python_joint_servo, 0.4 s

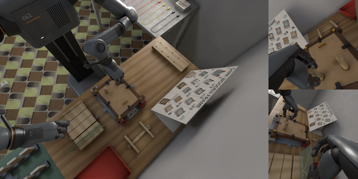R joints 67 94 -61 114 120 -54 -30, 541 -258 247, 1 1 -100, 49 87 1, 9, tips 17 28 108, 25 64 109, 6 44 75, -13 40 66. L joints 33 44 -56 132 16 -100 83, 474 79 117, -1 -1 -100, -98 -18 1, 22, tips 16 -28 124, 25 -66 125, 6 -66 124, -13 -40 67. Torso joints 655. Base. Camera 751 -66 805, -22 26 -94, 68 73 4
right.servo_j([1.168, 1.647, -1.060, 1.992, 2.094, -0.945, -0.530])
right.gripper.move(0.009)
right.move_thumb(0.017, 0.028, 0.108)
right.move_index(0.025, 0.064, 0.109)
right.move_middle(0.006, 0.044, 0.075)
right.move_ring(-0.013, 0.040, 0.066)
left.servo_j([0.572, 0.763, -0.980, 2.304, 0.279, -1.746, 1.442])
left.gripper.move(0.022)
left.move_thumb(0.016, -0.028, 0.124)
left.move_index(0.025, -0.066, 0.125)
left.move_middle(0.006, -0.066, 0.124)
left.move_ring(-0.013, -0.040, 0.067)
torso.move(0.655)
base.move(0.000, 0.000, 0.000)

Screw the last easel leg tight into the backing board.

right.servo_j([1.169, 1.648, -1.060, 1.993, 2.093, -0.945, -0.529])
right.move_index(0.026, 0.064, 0.109)
right.move_ring(-0.013, 0.041, 0.066)
left.servo_j([0.566, 0.788, -0.987, 2.315, 0.274, -1.703, 1.401])
left.gripper.move(0.000)
left.move_thumb(0.016, -0.037, 0.123)
left.move_index(0.024, -0.056, 0.124)
left.move_middle(0.006, -0.058, 0.124)
